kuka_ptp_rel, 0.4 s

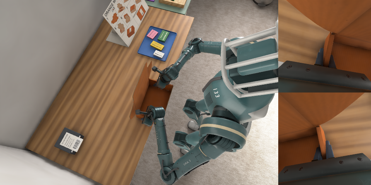R joints 47 25 -68 115 30 -98 70, 432 -58 38, 43 2 -90, 4 -100 0, 9. L joints 31 42 -50 124 31 -93 59, 424 182 26, 41 1 -91, 4 -100 0, 9. Torso joints 374. Base. Camera 266 474 1171, 20 -35 -91, -93 -37 -6

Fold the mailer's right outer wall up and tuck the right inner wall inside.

R: PTP_REL {A1 -0.87, A2 -0.21, A3 -0.65, A4 -2.30, A5 -1.01, A6 2.70, A7 -0.96}
R: GRIP(6.0)
L: PTP_REL {A1 0.05, A2 -0.03, A3 0.02, A4 -0.18, A5 0.09, A6 0.07, A7 -0.09}
L: GRIP(7.7)
